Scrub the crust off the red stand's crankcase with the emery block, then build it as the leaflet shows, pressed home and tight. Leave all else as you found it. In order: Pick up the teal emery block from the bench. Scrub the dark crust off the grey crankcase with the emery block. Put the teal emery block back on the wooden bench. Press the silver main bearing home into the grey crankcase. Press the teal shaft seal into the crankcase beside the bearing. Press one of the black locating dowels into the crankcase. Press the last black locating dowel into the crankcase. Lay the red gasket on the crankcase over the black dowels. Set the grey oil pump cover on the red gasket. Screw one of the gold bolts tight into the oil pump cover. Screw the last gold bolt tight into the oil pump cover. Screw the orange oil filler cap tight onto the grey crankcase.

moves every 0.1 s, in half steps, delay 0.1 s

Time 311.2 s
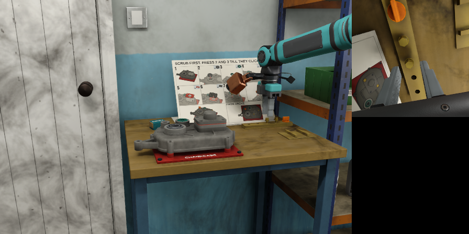C515 R591581548500600500520500402032

R501524498
R501514498
hold
hold
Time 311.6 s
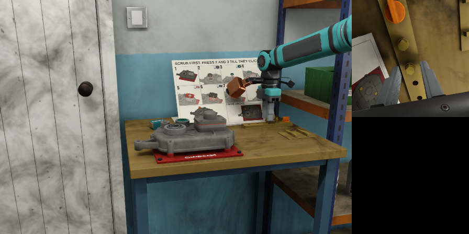C515 R591585548500600500518500402032

hold
hold
R501498498502500501468
hold
hold
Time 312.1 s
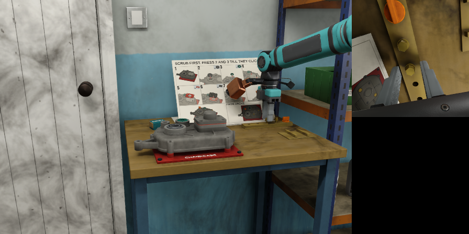C515 R591586548500600500518500402030

R499498497500500500500
hold
hold
R501490498
R501478498
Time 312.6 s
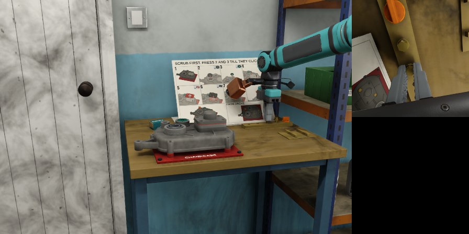C515 R591586548500600500518500402011

R496466494500496500500
R486456485500490500500
R466448469500476500500
R441440445500462500500
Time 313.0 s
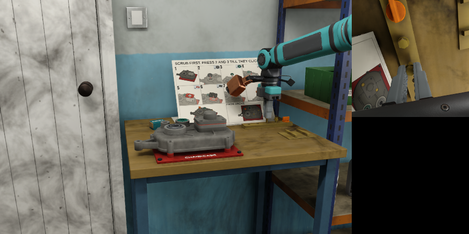C515 R590582548500600500519500402011

R418434427500450500500
R403434413500442500500
R395434406500438500500
R390436402500436500500
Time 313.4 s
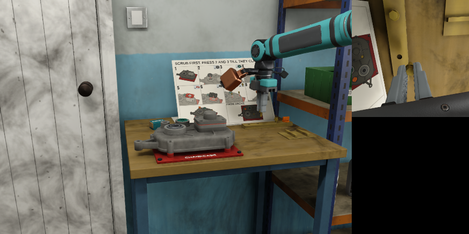C515 R579572537500600500544500410011

R389438400499434502500
R389440400499434502500
R389440400499434502500
R388440402499436502500
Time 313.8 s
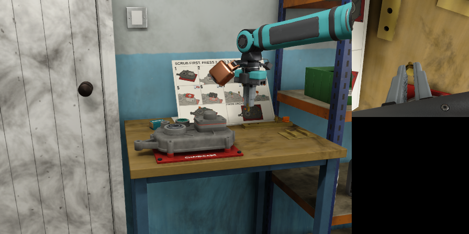C515 R562563523500600500571500430011

R386442401500436500500
R387446399500434500500
R385450398500434500500
R386456396498434499500
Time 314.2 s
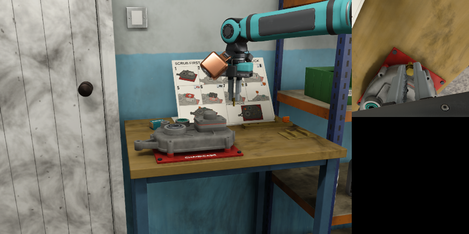C515 R548556510500600501589500454011

R384466396497436501500
R384480396497436501500
R393504405499438502500
R413532421499444502500
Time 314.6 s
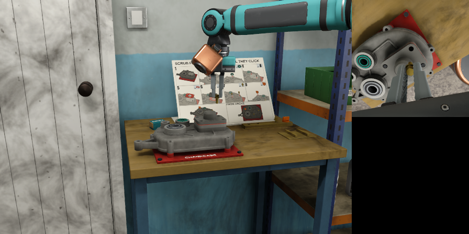C515 R531551494500600500599500486011

R439550445500454500500
R465552467500468500500
R484538484500480500500
hold
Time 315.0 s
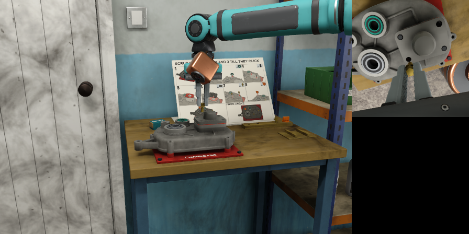C515 R519556484500600500599500512011

R501508498
R503502499
hold
hold
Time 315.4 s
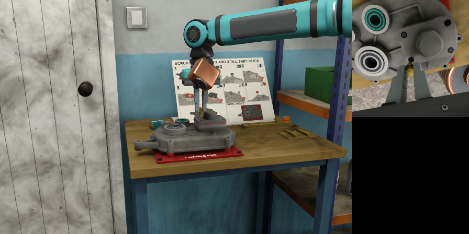C515 R518559483500600500599500516011

hold
hold
hold
R506496502
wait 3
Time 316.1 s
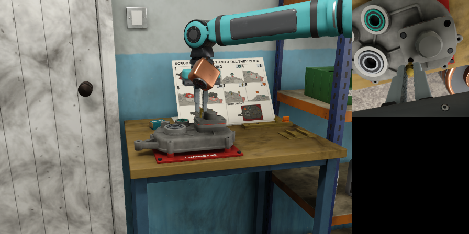C515 R519559484500600500599500516011

hold
R503504499
R502512501
R502518501
R502520501
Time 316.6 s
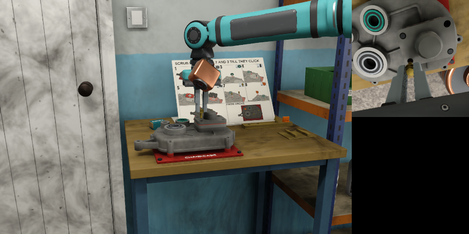C515 R519560484500600500599500516011

R503520499
R503520499
R503518499
R503516499
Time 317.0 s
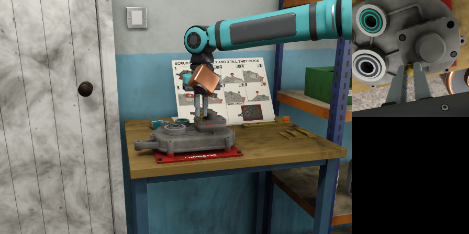C515 R519564484500600500599500516011

R503512499
hold
hold
hold
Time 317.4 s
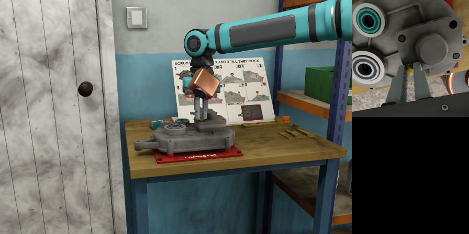C515 R519566484500600500599500516011

R502500501499546502500
R502500501499594502500
R502500501499636502500
R502500501499654502500
R502500501499660502500
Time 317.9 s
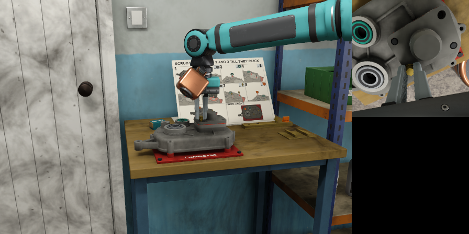C515 R519566484500600500598500483011

R502500501499662502500
R502500501499662502500
R502500501499662502500
R502500501500662500500
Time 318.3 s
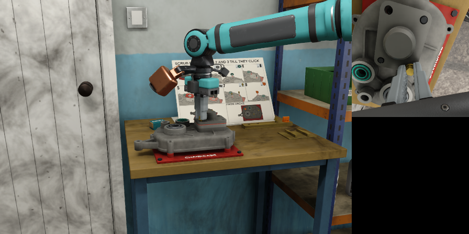C515 R519566484500600500554500416011

R502500501500664500500
R502500501500664500500
R502500501500664500500
R502498501500664500500
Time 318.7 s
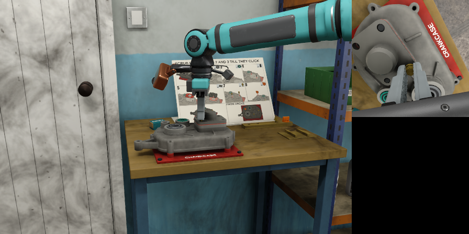C515 R519566484500600500464500407011

R502498501500664500500
R504498501500662500500
R504498501500662500500
R504498501500662500500
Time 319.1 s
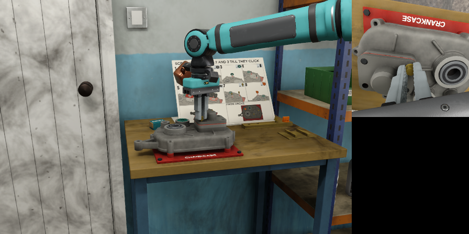C515 R519566484500600500411500455011

R504498501500664500500
R502498501498664499500
R502498501498664499500
R502498501498664499500
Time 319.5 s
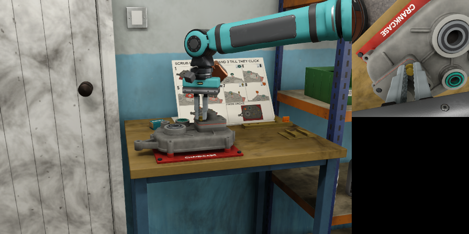C515 R519566484500600500407500536011

R504498501498662499500
R504498501498662499500
R504498501498658499500
R504498501498640499500
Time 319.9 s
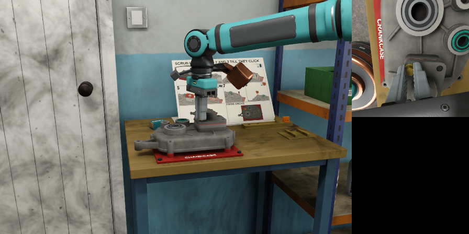C515 R519566484500600500464500593011

R504498501499614502500
R504498501499576502500
hold
R504498501500520500500
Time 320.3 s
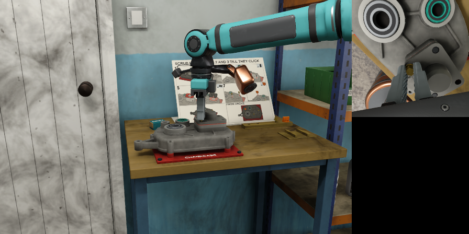C515 R519566484500600500527500596011

hold
hold
hold
R504498501500500500510
